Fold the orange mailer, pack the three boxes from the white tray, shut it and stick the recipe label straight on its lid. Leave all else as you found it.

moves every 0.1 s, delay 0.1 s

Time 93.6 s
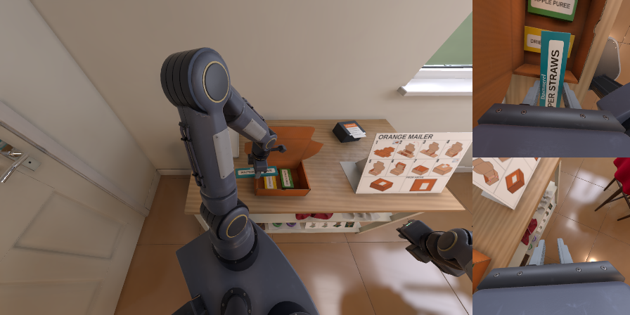C554 R629633268541588524550500414024e560532214 L525656341499600500506501400043e484536314 E557553

L558502505500503499500
L553501505500503499500
L534501503
L512500501
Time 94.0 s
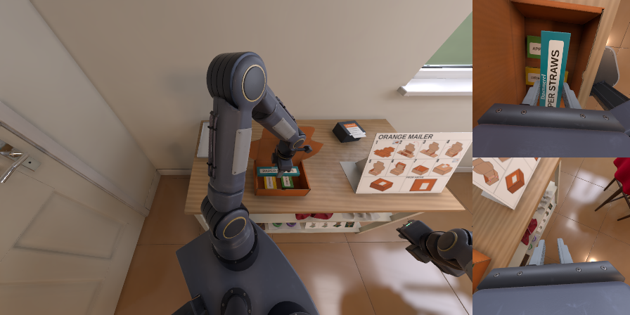C554 R629634268541588524550500414024e559532214 L549657343499600500500500400043e501540322 E557553

hold
hold
hold
hold
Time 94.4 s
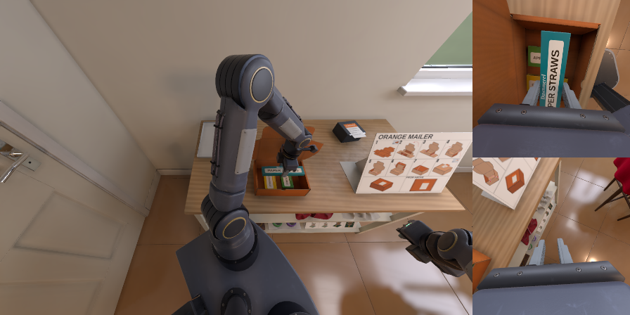C554 R629633268541588524550500414024e559532214 L553657344500600500499500400043e503541323 E557553

L499517501
L499534502
L500540502
L500535502
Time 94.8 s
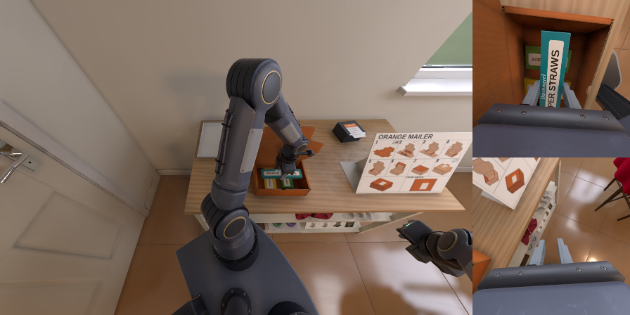C554 R629634268541588524550500414024e559532214 L553666344500600500500500400043e508544326 E557553

L499525501
L499515500500501500514
L499507499
hold
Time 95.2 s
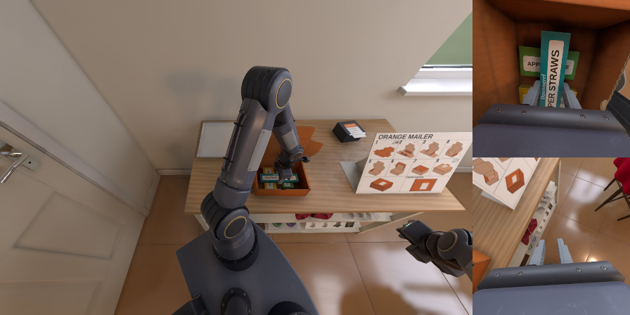C554 R629634268541588524550500414024e559532214 L552676345500600500499500400043e516549331 E557553

hold
hold
hold
R499501500497487501500 L500474498
R498502502494475501500 L501450496500500500469
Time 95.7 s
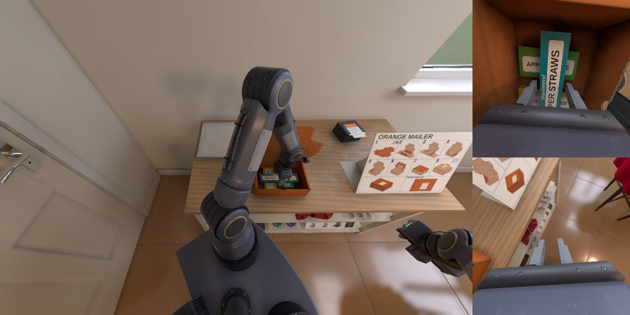C554 R629634268540588524552500415024e559532214 L552676345499600500499500400057e517550331 E557553

R499501501493470501500 L503446491500505499500
R498502501492469502500 L507458486499511498500
R498502501493470502500 L512474482498520498500
R497502500493469502500 L517485477498527497500
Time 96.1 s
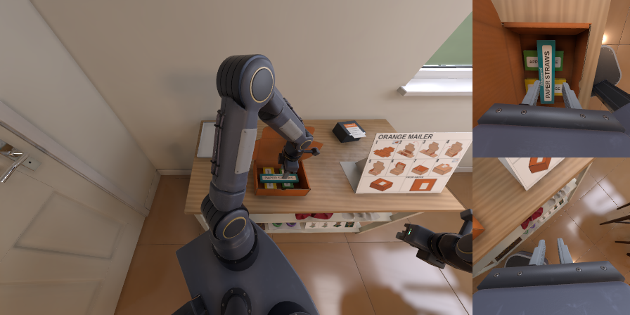C554 R629635269526592529584494446024e570534207 L555656341502600499488500401037e504541323 E557553

R497501499493469502500 L518491475498529497500
R497500499492470502500 L517491475498529497500
R497500499492470502500 L518491475498529496500
R496499498493469502500 L518492475498529496500
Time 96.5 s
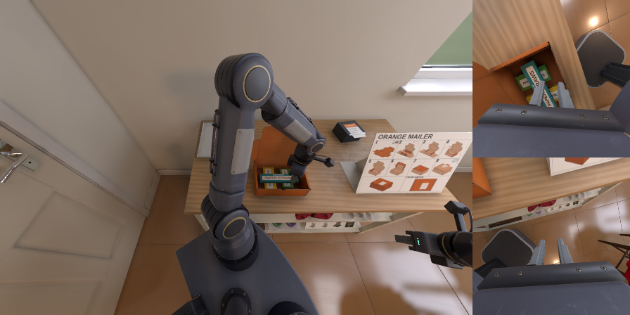C554 R627635269510596526599493489024e577536204 L563652331505600495447498416026e502541323 E557553

R496498496493469502500 L518492474498530496500
R496498496493470501500 L516492476498528497500
R496497496493470501500 L509494485498517498500
R496497496493472502500e507505510 L503497495499506499500
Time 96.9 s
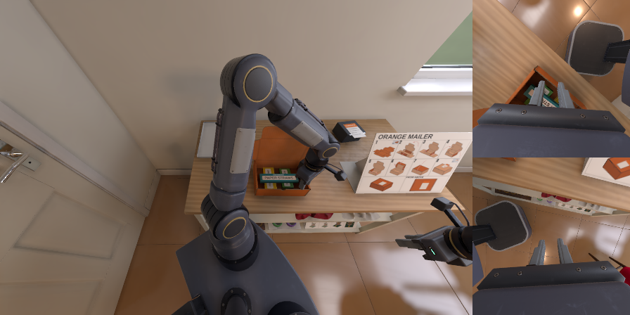C554 R626635268497598517594496535024e583539205 L570649321507599490417500444026e504541324 E557553

R498498497495483501500
R499499499 L499500500
R499499498500499500500
hold
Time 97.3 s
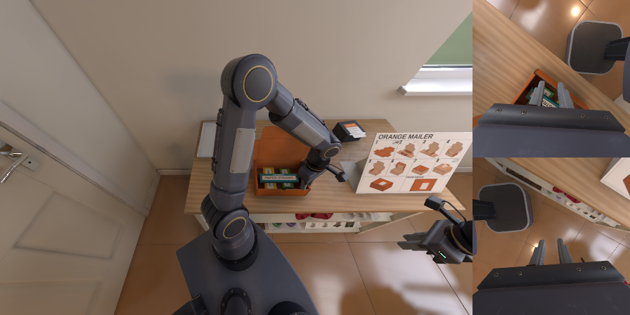C554 R625634267493599511584500554024e584540208 L570648320507599489416500446026e505542324 E557553

hold
R500500500
B500498505
B500495513
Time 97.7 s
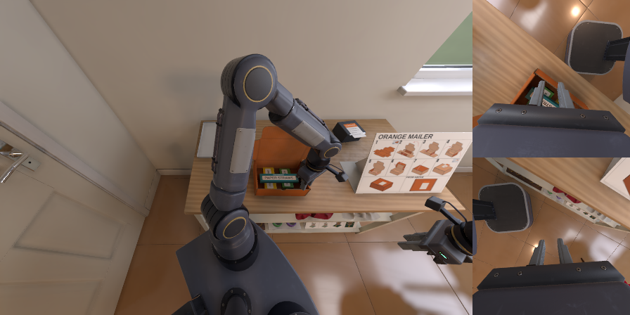C554 R625634267493599511584500554024e584540207 L570648320507599489416500446026e505542324 E557553

B501491524
B501488533
B501484542
B501481550
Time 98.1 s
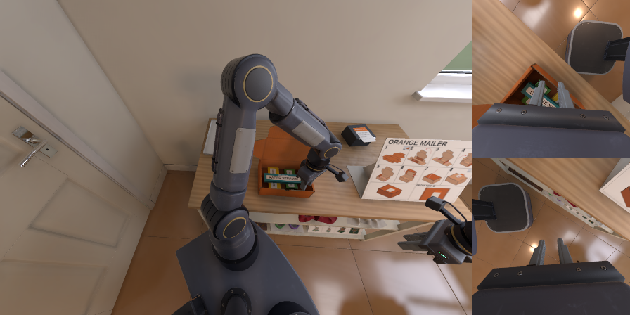C554 R625634267493599511584500554024e584540207 L570648320507599489416500446026e506542324 E557553

B502478558
B503476564
B503474570
B503472575
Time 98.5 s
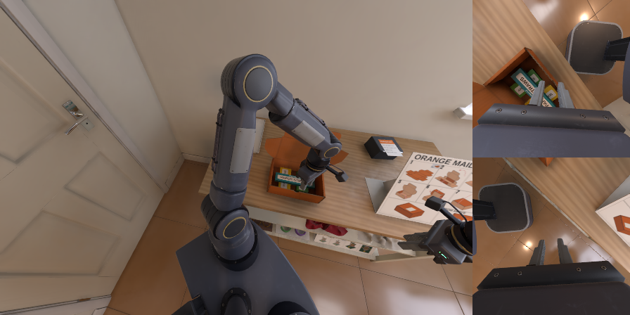C554 R626634267493599511584500554024e583540207 L570648320507599489416500446026e506542325 E557553

B503472577
B504471580
B504469582
B503470580
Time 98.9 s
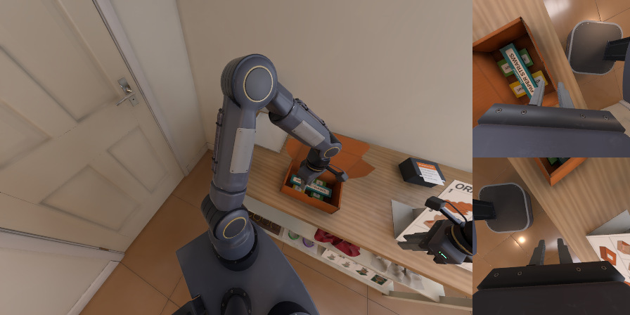C554 R626634267493599511584500554024e583540207 L570648320507599489416500446026e507542325 E557553

B503470580
L499499499 B503472577
B503474572
B503475566
